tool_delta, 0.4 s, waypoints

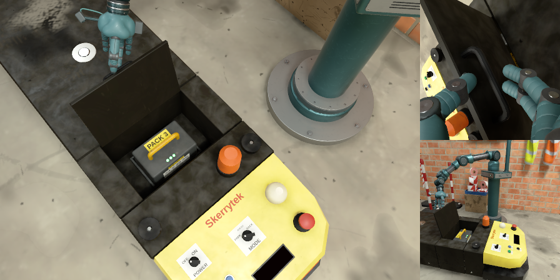R -258 826 593, -18 78 -59, -15 58 80, 30, tips 0 -25 144, 35 102 129, 12 23 147, -12 23 147, -35 102 129. Camera 1350, 2 92 39, 100 -3 0

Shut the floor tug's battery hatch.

R472477520508495506501t500500500i500500500m500500500r500500500l500500500
